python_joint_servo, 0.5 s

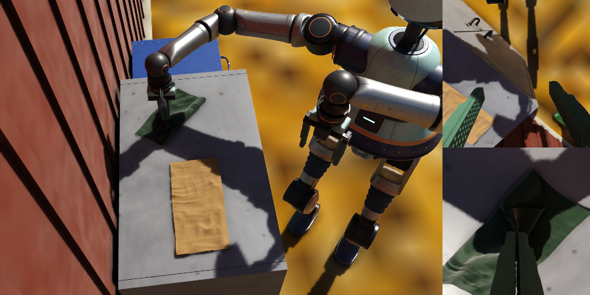R joints 64 77 -58 76 -97 95 -41, 413 -548 48, 0 0 -100, 62 -79 -1, 2. L joints 126 1 -97 69 125 -97 69, 409 -41 273, 0 0 -100, 0 100 0, 80. Torso joints 357. Camera 1048 127 1178, -46 -33 -82, -58 81 0
right.servo_j([1.112, 1.336, -1.012, 1.320, -1.696, 1.656, -0.715])
right.gripper.move(0.002)
left.servo_j([2.193, 0.010, -1.686, 1.202, 2.190, -1.699, 1.199])
left.gripper.move(0.080)
torso.move(0.357)

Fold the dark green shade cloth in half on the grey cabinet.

right.servo_j([1.084, 1.345, -1.019, 1.464, -1.677, 1.643, -0.845])
right.gripper.move(0.000)
